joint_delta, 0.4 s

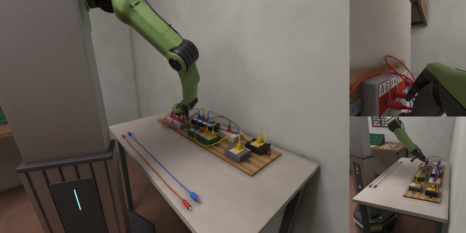R joints -35 43 72 23 -22, 292 -495 894, 58 -50 -65, 65 76 0, 12, tips 14 28 124, 15 68 126, 7 43 69, -10 40 65. Torso joints 926. Base. Camera -649 -234 1258, 91 -20 -36, -23 -97 -2

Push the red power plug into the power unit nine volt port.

R504498500495502492t500505501i500493500m500500505r500500501 B500500500
